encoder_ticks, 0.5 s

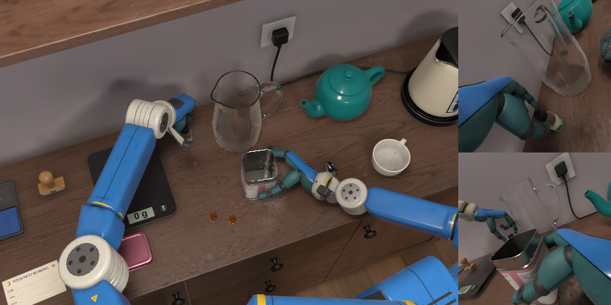R joints 6 66 -38 112 131 5 3, 529 -193 55, 28 90 -34, 95 -30 0, 88, tips 15 -3 125, 21 99 126, 4 101 125. L joints 76 16 -64 48 79 -50 -9, 710 -84 84, 0 0 -100, -63 78 0, 23, tips 15 -21 125, 15 -73 126, 6 -43 74. Torso joints 582. Base. Camera 73 118 1297, 39 -20 -90, -44 -90 0
2121,2802,1615,3324,3540,2102,2081,88,15,-3,125,21,99,126,4,101,125,2911,2235,1323,2597,2948,1476,1947,23,15,-21,125,15,-73,126,6,-43,74,582,0,0,2048

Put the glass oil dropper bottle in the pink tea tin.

2120,2798,1615,3321,3538,2102,2080,78,15,1,124,21,95,125,4,93,125,2911,2235,1323,2598,2948,1476,1948,13,15,-28,125,15,-67,126,6,-44,74,582,0,0,2048
